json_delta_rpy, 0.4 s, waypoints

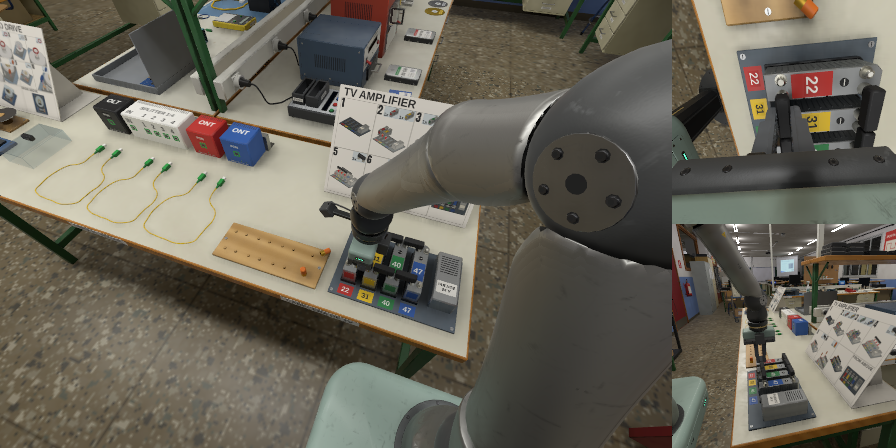R 331 223 89, 0 1 -100, 100 -1 0, 13. Camera 1 174 677, 56 19 -81, 33 -94 0

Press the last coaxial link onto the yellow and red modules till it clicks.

{"arm": {"position": {"x": 0.0, "y": 0.2, "z": 0.0}, "rotation": {"roll": -0.2, "pitch": 0.4, "yaw": -0.1}, "grip": 0.26}}
